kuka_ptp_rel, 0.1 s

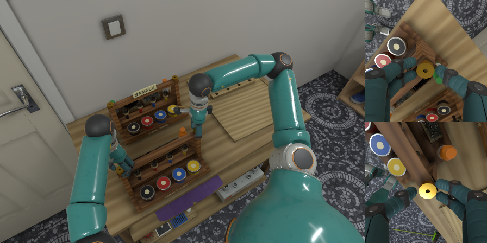R joints 137 91 -86 121 -66 94 -64, 420 -256 183, 1 -1 -100, 54 -84 1, 29, tips 0 -23 145, 12 23 146, -12 23 147. L joints 136 38 -85 66 -69 95 70, 574 14 181, -1 0 -100, 98 21 -1, 29, tips 0 24 145, 12 -23 147, -12 -23 147. Torso joints 365. Base. Camera 198 233 924, 31 -53 -79, -87 -49 -1

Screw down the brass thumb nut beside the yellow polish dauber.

R: PTP_REL {A1 -0.62, A2 0.07, A3 0.59, A4 -0.04, A5 0.05, A6 0.11, A7 -12.76}
R: GRIP(29.2)
L: PTP_REL {A1 0.54, A2 0.14, A3 -1.13, A4 0.17, A5 0.94, A6 -0.74, A7 12.75}
L: GRIP(29.6)
